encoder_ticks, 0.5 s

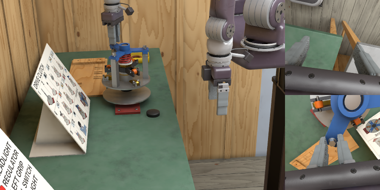R joints 17 38 26 73 0 43 13, 505 -324 244, -1 0 -100, 50 86 0, 23. L joints 40 11 27 136 -1 6 -39, 230 329 250, 0 0 -100, 0 100 0, 94. Torso joints 837. Base. Camera 539 1545 856, -7 -90 -42, -100 9 -3
2242,2482,2340,2883,2051,2540,2196,23,2500,2173,2358,3590,2041,2119,1603,94,837,0,0,2048

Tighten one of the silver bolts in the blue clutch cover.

2241,2480,2342,2885,2047,2538,1440,23,2500,2173,2358,3590,2041,2119,1603,94,837,0,0,2048
